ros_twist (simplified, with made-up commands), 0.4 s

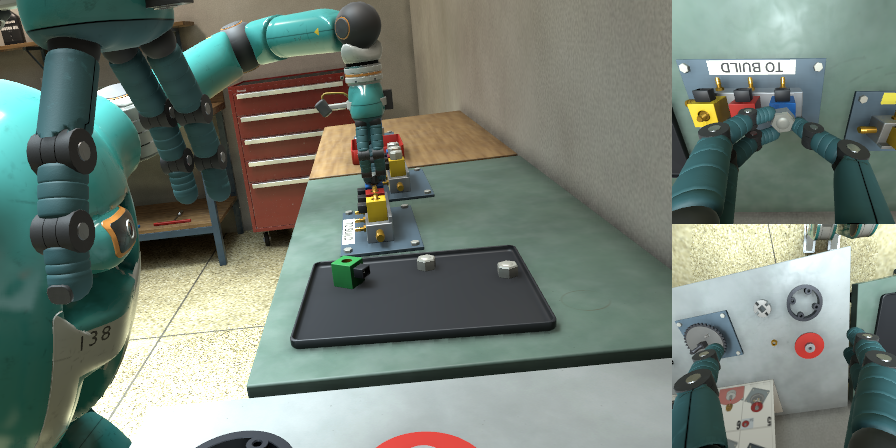R 408 -328 238, 0 0 -100, 0 100 0, 126, tips 0 -75 146, 12 74 147, -12 74 147. L 435 368 89, 0 0 -100, -9 100 0, 13, tips 0 16 145, 12 -16 146, -12 -12 144. Base. Camera 574 -616 317, -20 93 -30, 98 17 -13

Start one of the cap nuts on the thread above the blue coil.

right_twist: {linear: {x: 0.000, y: 0.000, z: 0.000}, angular: {x: 0.00, y: 0.00, z: 0.00}}
right_gripper: {position: 0.126}
right_thumb: {thumb_x: 0.000, thumb_y: 0.000, thumb_z: 0.000}
right_index: {index_x: 0.000, index_y: 0.000, index_z: 0.000}
right_middle: {middle_x: 0.000, middle_y: 0.000, middle_z: 0.000}
left_twist: {linear: {x: 0.001, y: -0.009, z: 0.000}, angular: {x: 0.00, y: 0.00, z: -2.15}}
left_gripper: {position: 0.000}
left_thumb: {thumb_x: 0.000, thumb_y: -0.015, thumb_z: -0.009}
left_index: {index_x: 0.000, index_y: 0.012, index_z: -0.007}
left_middle: {middle_x: 0.000, middle_y: 0.011, middle_z: -0.004}
cmd_vel: {linear: {x: 0.000, y: 0.000}, angular: {z: 0.000}}
